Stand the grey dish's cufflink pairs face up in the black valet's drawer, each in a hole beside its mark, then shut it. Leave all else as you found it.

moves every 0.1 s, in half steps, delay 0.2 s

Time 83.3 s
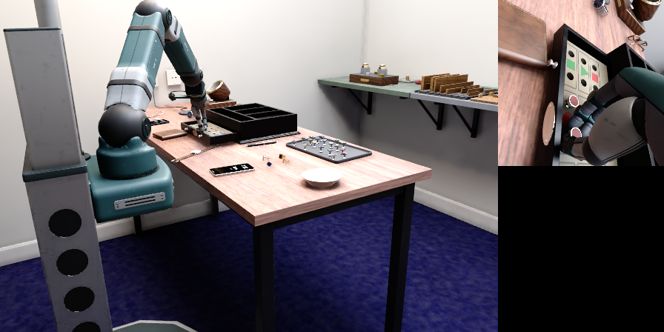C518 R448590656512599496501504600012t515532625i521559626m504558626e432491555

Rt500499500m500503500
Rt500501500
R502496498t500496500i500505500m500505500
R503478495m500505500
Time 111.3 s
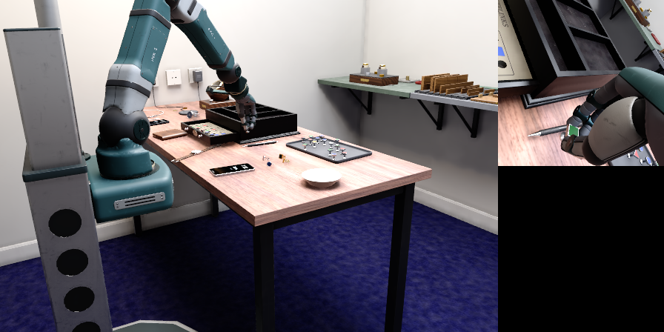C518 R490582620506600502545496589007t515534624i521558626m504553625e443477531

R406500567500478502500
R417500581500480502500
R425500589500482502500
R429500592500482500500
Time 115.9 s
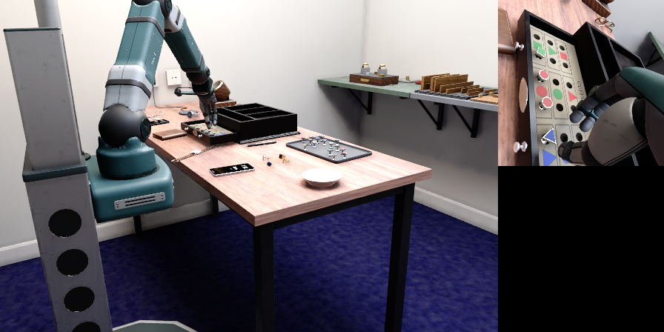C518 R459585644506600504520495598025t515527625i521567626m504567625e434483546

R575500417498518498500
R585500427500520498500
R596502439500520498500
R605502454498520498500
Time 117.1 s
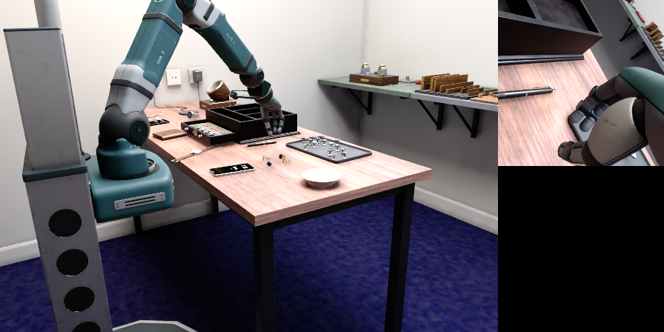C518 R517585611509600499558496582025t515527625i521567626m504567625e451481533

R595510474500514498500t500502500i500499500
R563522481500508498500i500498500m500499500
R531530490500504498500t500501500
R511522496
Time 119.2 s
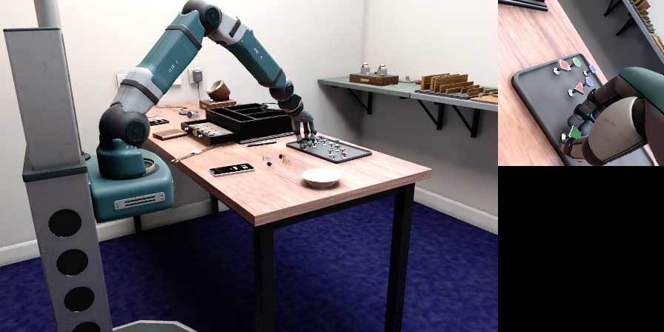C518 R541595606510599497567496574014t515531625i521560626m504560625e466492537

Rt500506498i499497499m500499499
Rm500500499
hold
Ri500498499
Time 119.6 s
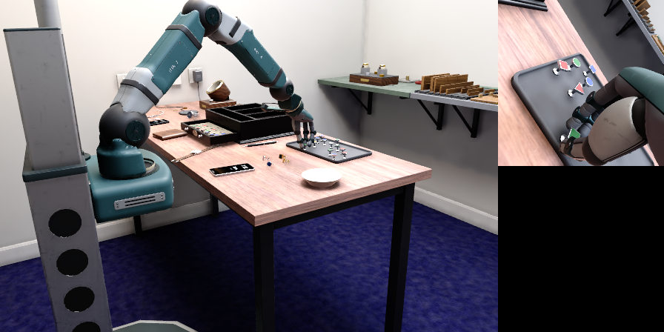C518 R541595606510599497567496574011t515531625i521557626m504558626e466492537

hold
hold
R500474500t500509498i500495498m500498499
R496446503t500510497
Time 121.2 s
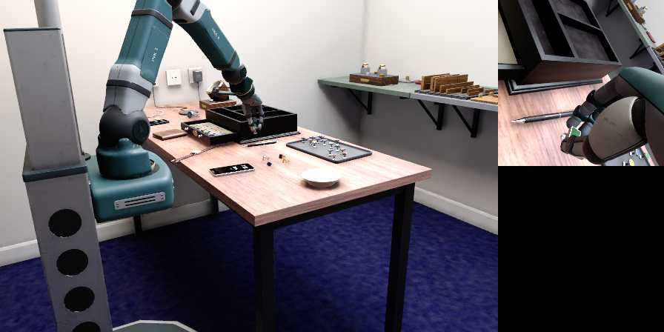C518 R496582617509600501546495589010t515533625i522558626m504558625e444477530

R402500551500480502500
R409500564500480502500
R419500574500482502500
R427500583500484502500
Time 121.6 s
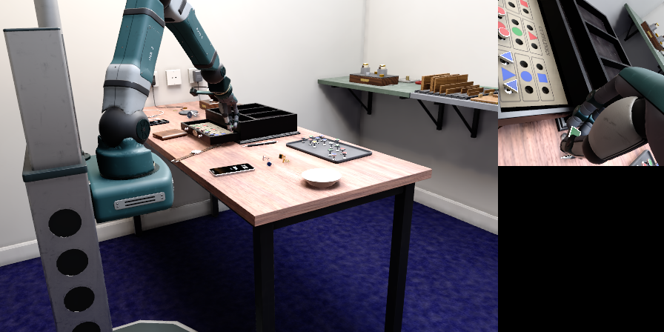C518 R475581626508600503532495595010t515533625i522558626m504558625e438476532

R432500588500484502500
R435500591500486502500
R437500591502486502500
R437500589502486502500
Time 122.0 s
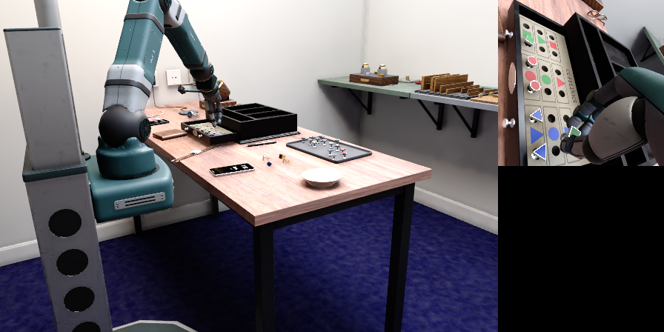C518 R461582644507600503520496598010t515533625i522558626m504558625e435480541

R437500589502488502500
R439500588502488502500
R439500588500488502500
R439500588500490502500
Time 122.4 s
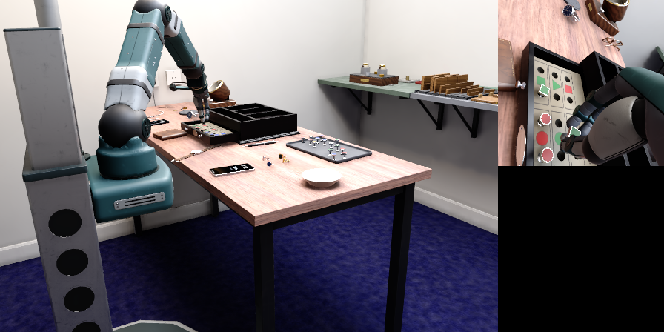C518 R448582663506600504511495599010t515533625i522558626m504558625e432489553

R442504584502492502500
R450512572502492502500
R468524543
R487532517502498500500t501507498i499495498m500498499
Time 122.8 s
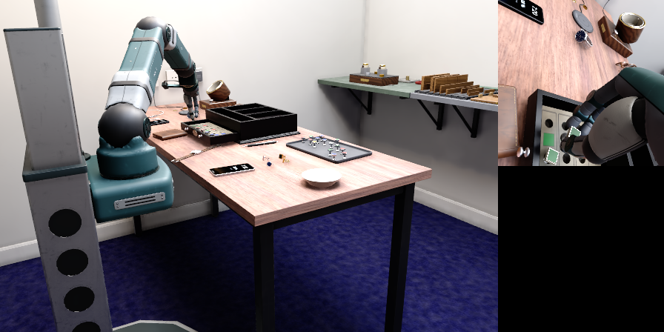C518 R435582681505600504504496600010t515533625i522558626m504558625e428502565

R496522503
Rt500506498
R500502500i500496499
hold
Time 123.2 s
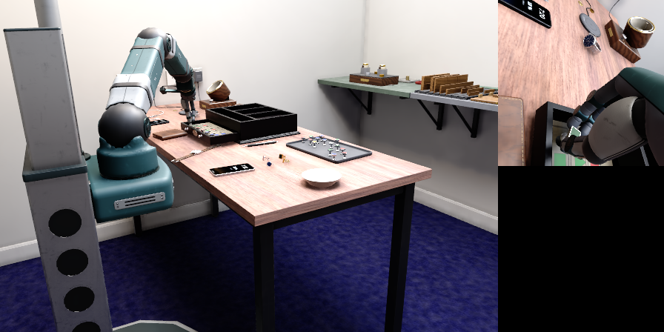C518 R432588685505600505502495600010t515533625i521558625m504558625e427509570

hold
R499504496
R499508496
R499508496
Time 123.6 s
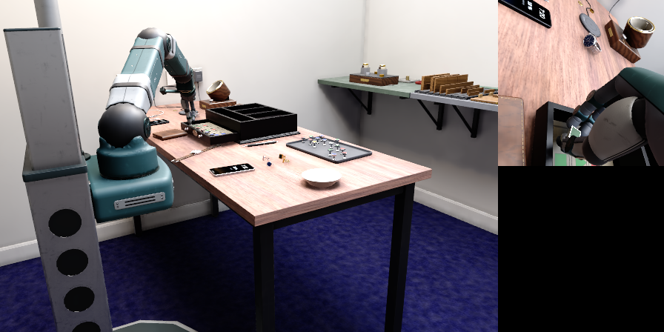C518 R432588685505600505502495600010t515533625i522558626m504558625e427509570

R502508498
hold
R500502500
hold
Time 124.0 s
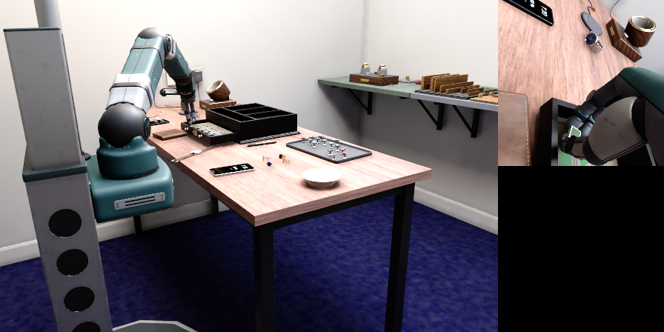C518 R432590685505600505502495600010t515533625i522558626m504558625e427509570

R500500500
hold
R500504500
R500508500t501505499m500499500
R500508500t500502500i500499500
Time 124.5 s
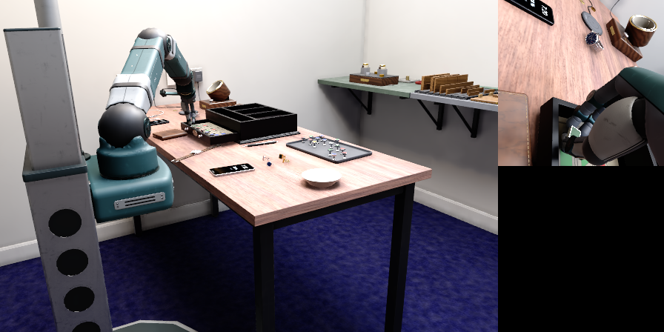C518 R432590685505600505502495600010t515533625i522558626m504558625e427509570

Rt500499500i500501500m500501500
Rt500497500i500503500m500503500
Rt500495500i500505500m500505500
Rt500495500
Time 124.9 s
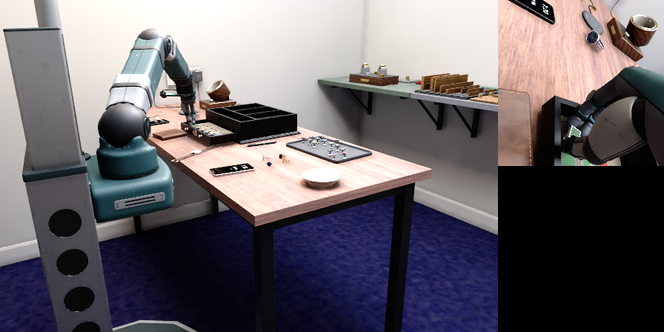C518 R432591685505600505502495600011t515533625i522559626m504559626e427510571

Rt500495500
Rt500495500
R502496498t500493500i500504499m500503499
R503476495i500503499
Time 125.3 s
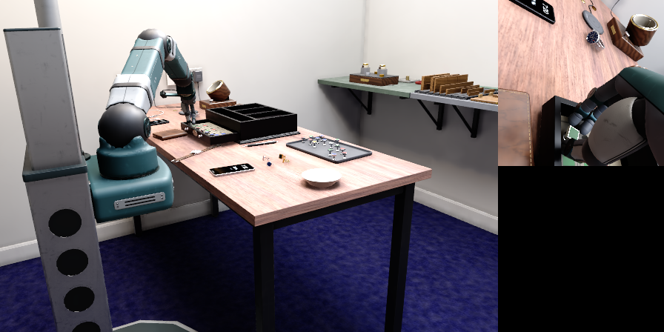C518 R432591685505600505502495600019t515530624i522563626m504563626e427510571

R509456486500502500500m500502500
R529464455500506500500t501501500i499501500
R552484424500510500500t500503500
R563496409500512500500t500503500
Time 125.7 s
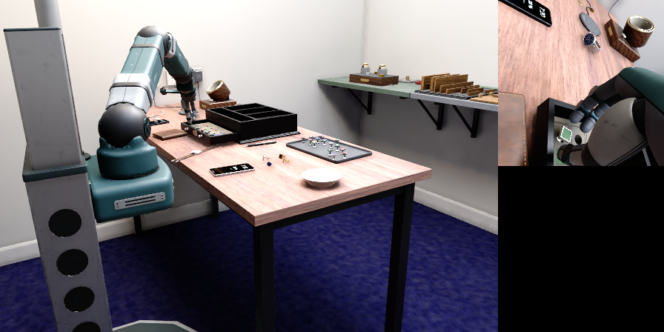C518 R433587684505600505502495600028t515524624i522566625m504566625e427507569

R562500407500512500500t500502500
R563500409498512500500
R564500407498514500500
R564500407498514500500
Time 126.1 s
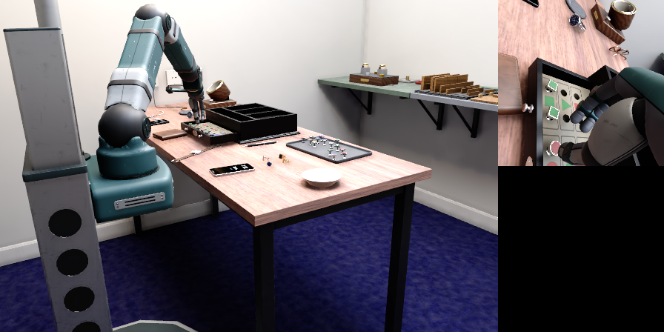C518 R445585666505600505510494599025t515526624i521567625m504566625e431492557

R566500407498514500500
R567500409498516500500
R567500409500516500500
R574500413500518498500
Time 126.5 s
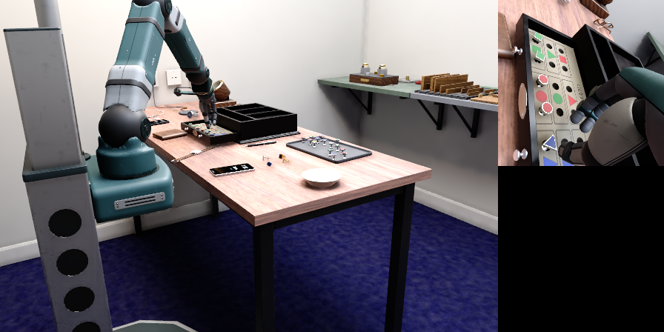C518 R458585646505600505521495598025t515527624i521567625m504566625e434483545

R582500422498520500500
R594502440498522500500
R606502458498522500500
R613500474498520498500
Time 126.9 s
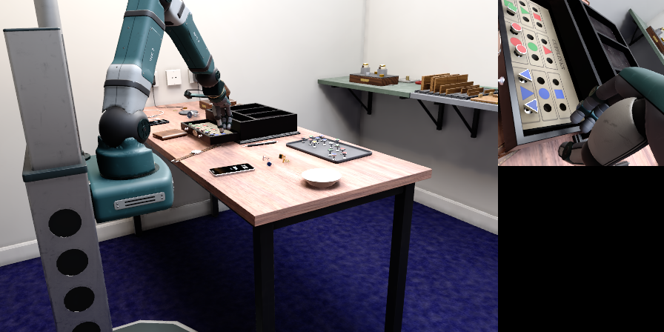C518 R473585628506600504534494594025t515527624i521567625m504566625e437477535

R616500486500520498500
R617500492500520500500
R615500492500518500500
R615500492500518498500
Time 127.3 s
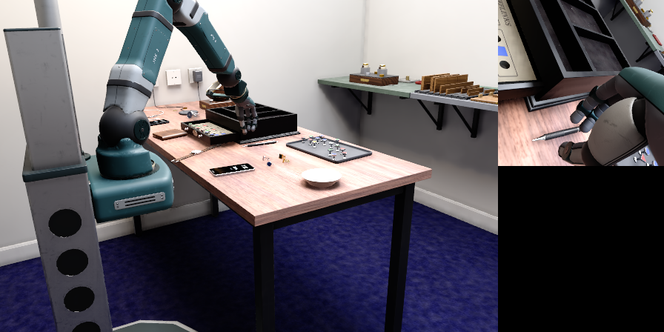C518 R495585622506600502548495588025t515527624i521567625m504566625e445479534

R615500492500516498500
R615500492500516498500
R615500492500516500500
R615500492502516500500
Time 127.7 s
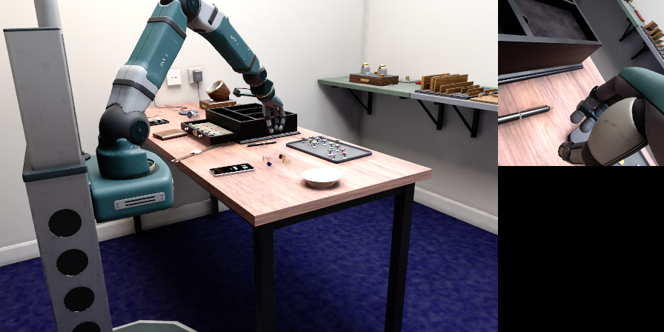C518 R519585620506600501559495580025t515527624i521567625m504566625e455485537

R615500494502514498500
R613500493502512498500
R611502493500512498500
R609504494500512500500
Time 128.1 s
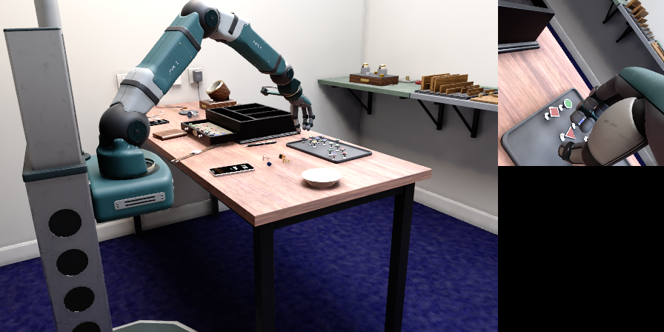C518 R543585619506600501568495573025t515527624i521567625m504566625e467494540

R599510494502510500500m501500500
R566522494502506498500t500504499i500498499m501498499
R530530498t500502500i500498500m500499500
R510522500t500503500m500499500
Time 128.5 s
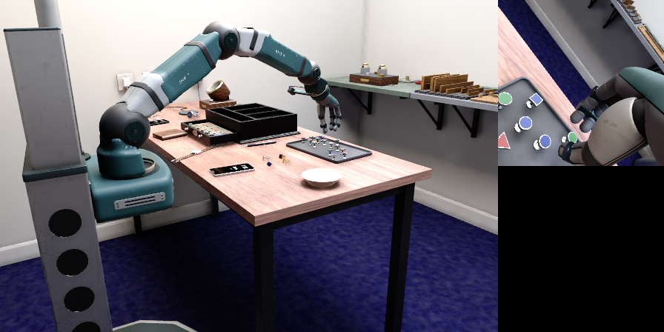C518 R566586618506600500574496567025t515527624i521567625m504566625e478508543

Rt500505499i500498500m500499500
Rt500499500i500501500m500501500
Rt500498500i501500500m500500501
Rt500497501m500500501
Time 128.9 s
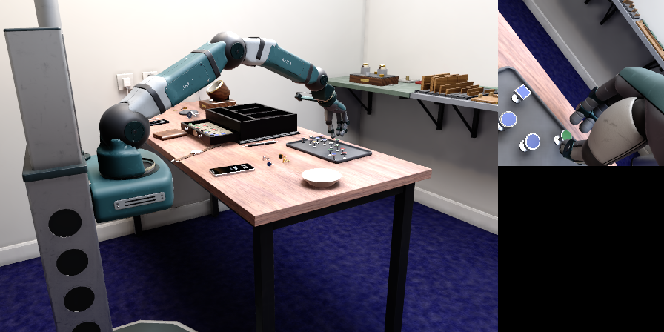C518 R570591618507600500575495566019t515531624i521565625m504565625e481513544

Rm500499500
R500502500
R502512502i499500500
R505522505
R505524505
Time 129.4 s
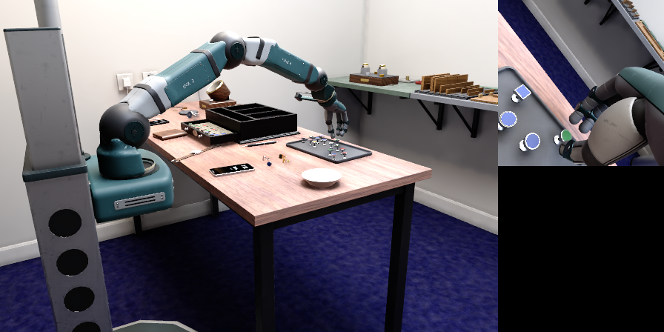C518 R570591618507600500575495566021t515529624i522565625m504564625e481513544

R502518502
R500512498
hold
R500500500
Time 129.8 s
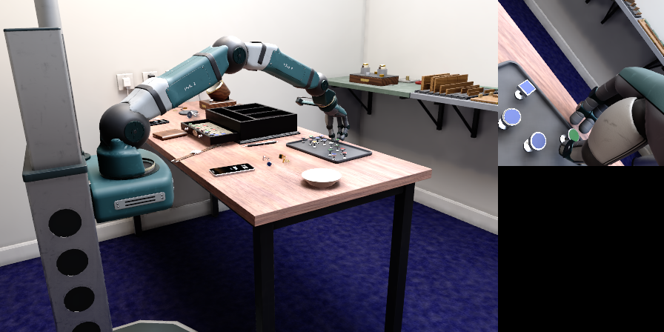C518 R571595619507600500575495566021t515529624i521565625m504564625e482516545

Rt500505500i500496500m500495500
hold
Rt500505500i500496500m500495500
Rt500505500i500496500m500495500
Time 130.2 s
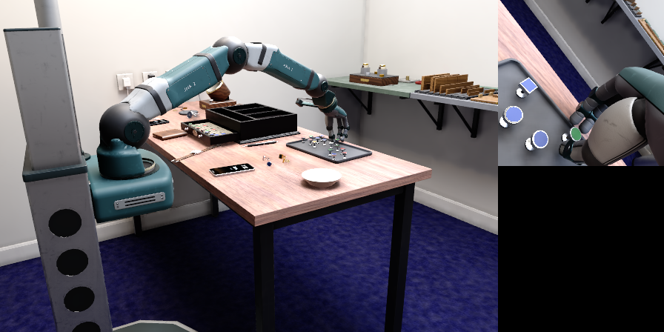C518 R571596618507600500575495566019t515529625i521564625m504563625e482516545

Rt500501500i500496500m500495500
Rt500501499i500499500m500499499
Rt500504499
Rm500500499
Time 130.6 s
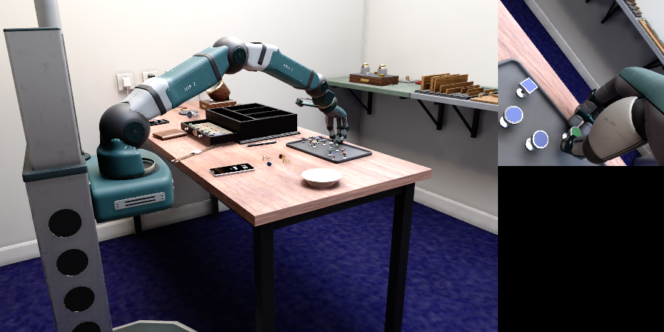C518 R571596618507600500575495566011t515533625i521560625m504558626e482516545

hold
hold
R500472500t500504498i500497499m500498499
R496444501t500506498i500496499m500497499
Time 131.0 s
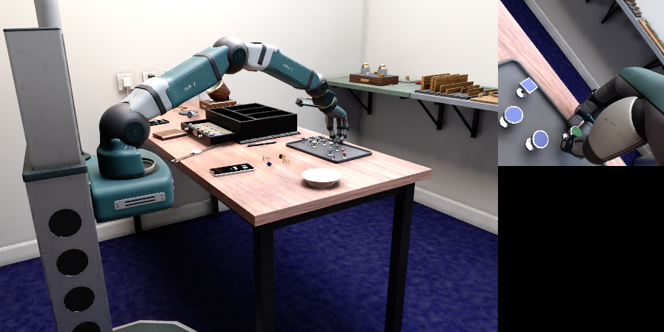C518 R571596618507600500575495566011t515534625i521561626m504559625e482516545

R473432499500498500500t500507498
R447442501500496500500
R419464503500492500500
R399486505500490502500i500496498
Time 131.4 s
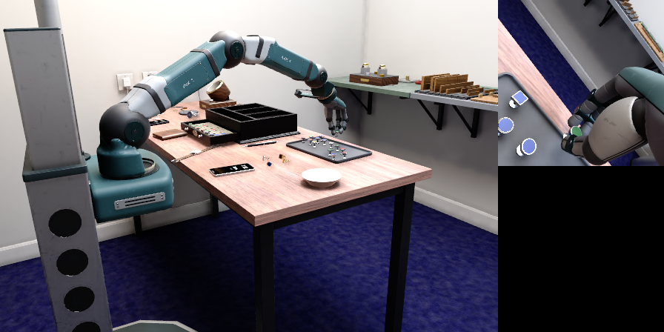C518 R569586618507600500574495567010t516535624i521560625m504558625e480511543

R391498504500490502500
R391500504500490502500
R389500505500488502500
R389500505500486502500
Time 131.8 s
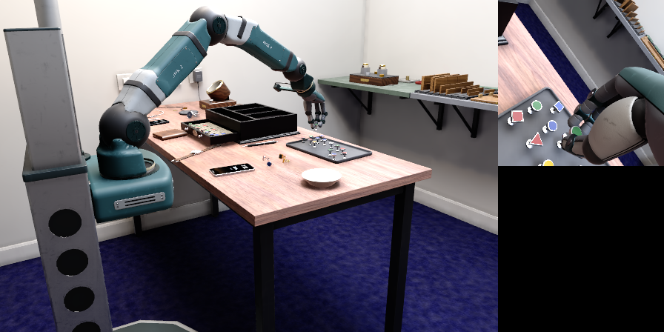C518 R549582619507600501570494571009t516535624i521560625m504559625e468496540

R389500505500486502500
R389500505498486502500
R389500507498486502500
R389500507500484502500
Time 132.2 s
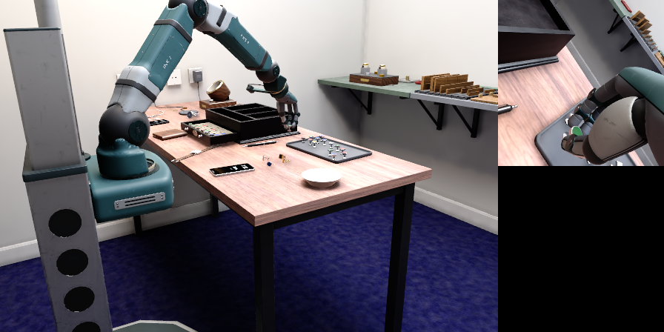C518 R525582620506600503563494578009t515535624i521560625m504559625e457486537

R389500507500484502500
R387500507500484502500
R387500509500482502500
R389500515498480502500
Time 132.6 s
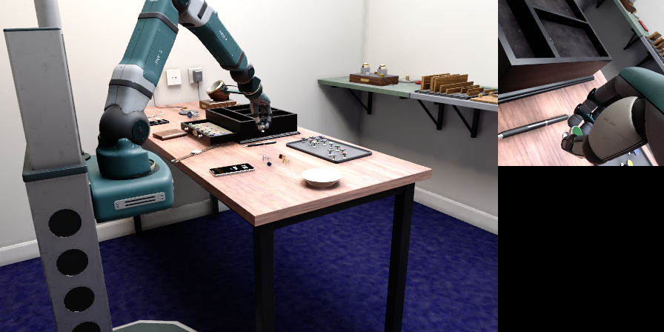C518 R502582621505600503554494584009t515535624i521560625m504559625e447479534

R395500534500480502500
R403500553500480502500
R417500572500482502500
R430498586500484502500
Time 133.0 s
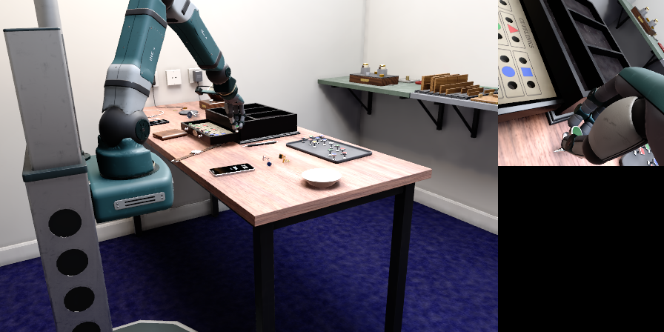C518 R479582624504600504541494591009t515535624i521560625m504559625e439476532

R438500595500484502500
R441500598500486502500
R443500598500488502500
R444500595502488502500
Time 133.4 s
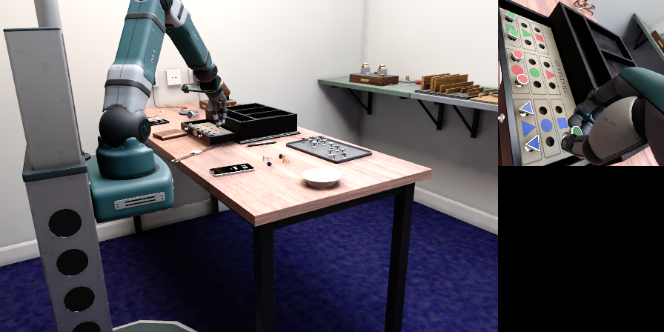C518 R464582642503600504529495596009t515535624i521560625m504559625e436481541

R447506591502490502500
R454512581502490502500
R472524551
R488532519
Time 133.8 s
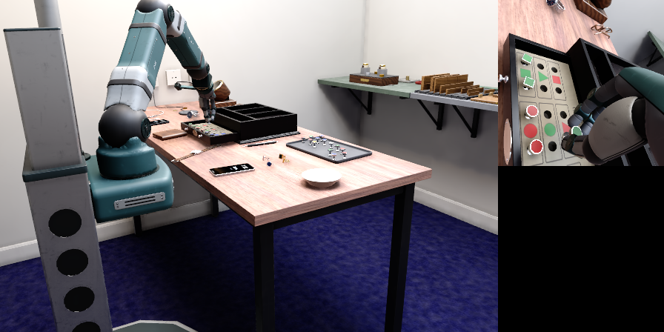C518 R453582662501600504521495598009t515535624i521560625m504559625e434490554

R496522503
R498510500
hold
hold
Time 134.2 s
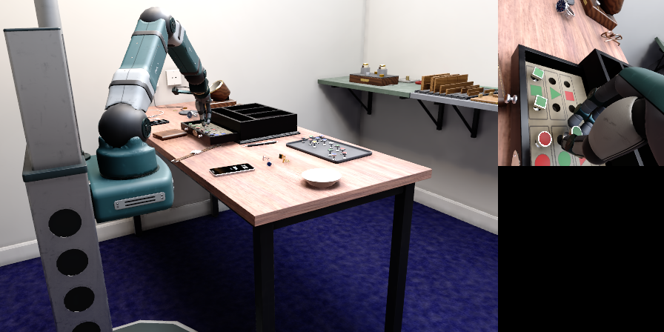C518 R449587669501600505518495598009t515535624i521560625m504559625e433496560

hold
R502504498
R499506496m501496498
R499508496
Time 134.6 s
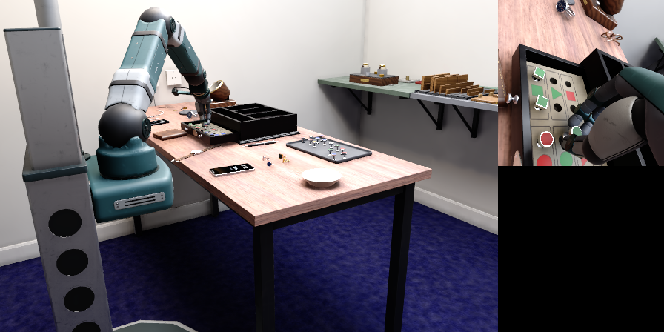C518 R449588669501600505518495598009t515535624i521560625m504559625e433496560

R500508498
hold
hold
R500500500
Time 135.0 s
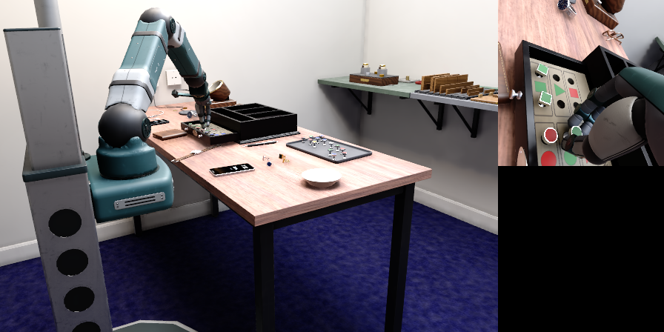C518 R449590668501600505518495598009t515535624i521559625m505558625e433496560

hold
hold
R500504500
R500508500t500505499i499498500m500498500
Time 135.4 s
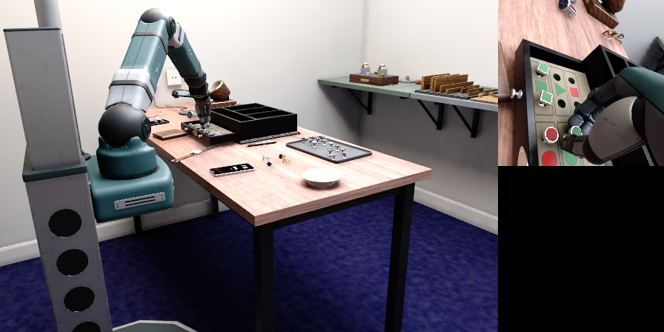C518 R449590668501600505518495598009t515535624i521559625m505558625e433496560

Rt500502500i500499500m500499500
Rt500499500i500501500m500501500
Rt500497500i500503500m500503500
hold
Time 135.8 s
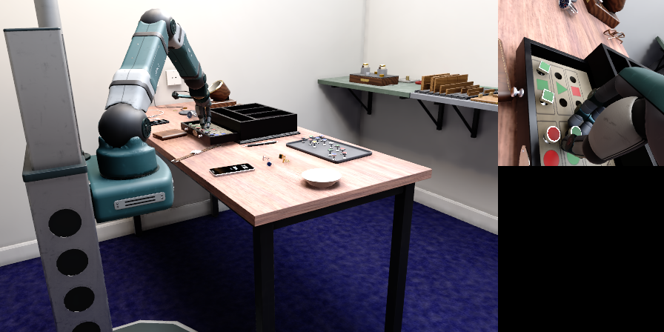C518 R449591668501600505518495598010t515534625i521560625m504559626e433497561

hold
Ri500499500
Rt500498500i500498500
R502496498t500494500i500501500m500504500
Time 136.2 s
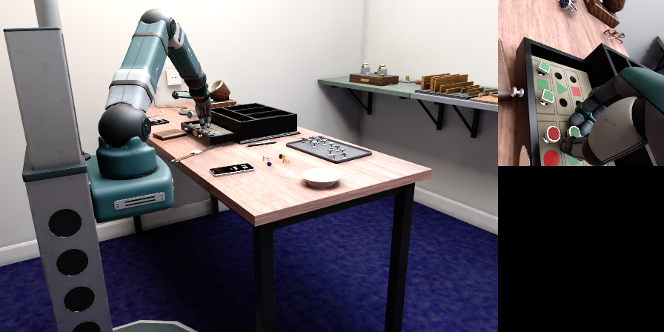C518 R449591668501600505518495598015t515532624i521563625m504562626e433497561

R501476496t500493500i500503500
R506458489500500498500t500496500i500504500
R524466458500502498500t500499500m500502500
R540486428499504496500
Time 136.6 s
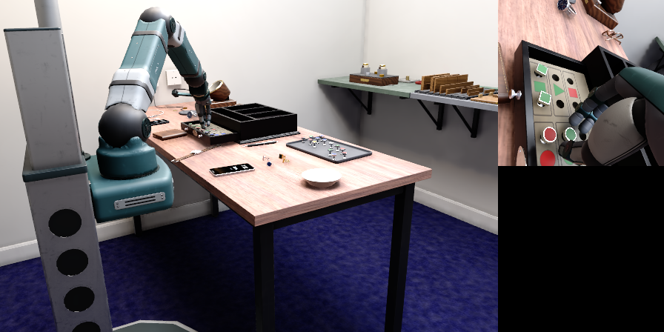C518 R449588668501600505518494598023t515527624i521564625m504565626e433496560

R549496412499504494500i500501500
R550498408497506495500
R552500407497508496500
R554500407497508495500
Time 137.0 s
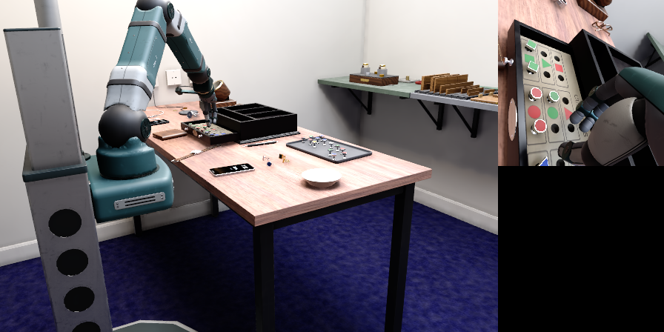C518 R457585652504600505521494598025t515527624i521566625m504566626e434487550

R557502411497508495500
R562502416497510495500
R578500433497510495500
R592500450497512495500
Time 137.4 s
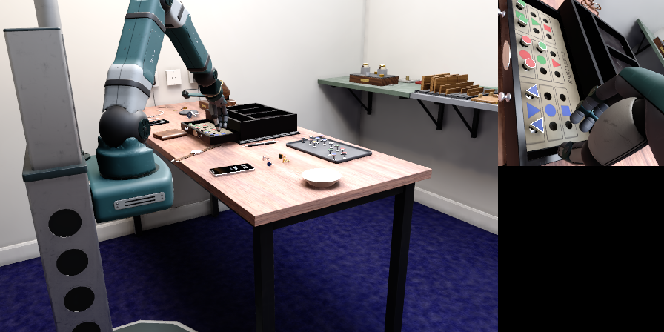C518 R469585633508600503526495596025t515527624i521566625m504566626e436479539

R601500477497512495500
R605500496497510495500
R608502508495510495500
R609502512497510495500
